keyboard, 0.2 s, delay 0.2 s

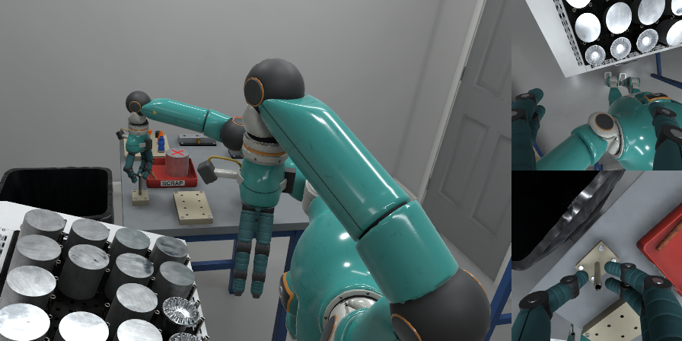R -285 684 1306, 1 100 0, 44 -1 90, 20, tips 0 -19 146, 12 18 146, -12 18 147. L 40 386 546, 0 100 0, 5 0 100, 126, tips 0 75 145, 12 -74 147, -12 -74 147. Base. Camera 1630, 5 43 90, 99 -12 0

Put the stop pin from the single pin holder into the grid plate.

R> x14 thumb 0 2 -1 middle 0 -1 0
